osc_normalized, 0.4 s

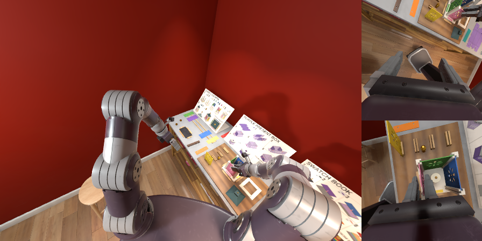R 445 -292 144, 41 35 -85, 64 -77 0, 18. L 430 134 345, 5 -41 -91, -63 -72 29, 94. Base. Camera 23 13 968, 70 13 -71, 18 -98 0

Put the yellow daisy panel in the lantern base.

[0.053, 0.130, 0.272, 0.000, 0.000, 0.000, 0.49, 0.000, 0.000, 0.000, 0.000, 0.000, 0.000, -1.00, 0.000, 0.000, 0.000]
